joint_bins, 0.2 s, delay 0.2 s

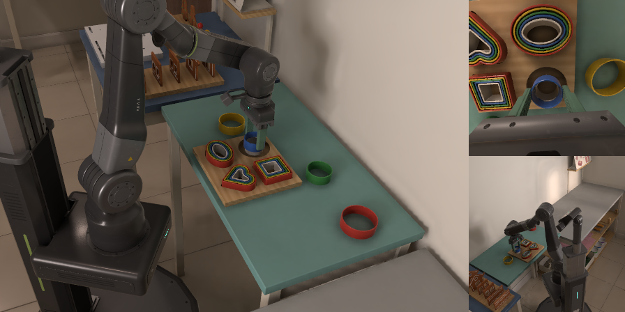R joints -49 21 96 0 63 15, 372 263 48, 0 0 -100, -57 82 0, 58. Torso joints 320. Base. Camera 480 -819 877, -11 76 -64, 98 18 4

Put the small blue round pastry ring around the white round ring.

128 129 128 128 127 128 169 128 128 128 128
